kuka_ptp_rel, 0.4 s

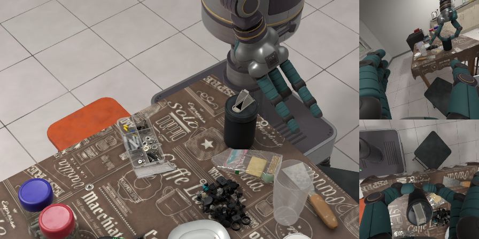R joints 50 38 18 140 53 -11 -85, 412 -277 898, 16 28 -95, 98 -13 13, 23, tips 0 -29 207, 37 163 208, 0 23 209, -37 163 208. L joints 38 63 12 88 45 73 -84, 649 119 1040, 4 -99 -12, -91 2 -42, 202, tips 0 120 232, 37 -117 234, 0 -117 234, -37 -117 234. Torso joints 233. Camera 1256 -1179 2090, -56 39 -73, 58 81 -1

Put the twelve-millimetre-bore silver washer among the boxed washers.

R: PTP_REL {A1 -12.09, A2 10.97, A3 -3.32, A4 -2.17, A5 2.60, A6 -18.44, A7 0.16}
R: GRIP(25.0)
R: SET_index({index_x 0.0, index_y 0.8, index_z -1.1})
R: SET_ring({ring_x 0.0, ring_y 0.8, ring_z -1.1})
L: PTP_REL {A1 0.00, A2 -0.22, A3 0.05, A4 0.24, A5 0.03, A6 -0.07, A7 -0.01}
SET_torso({t1 -1.5})
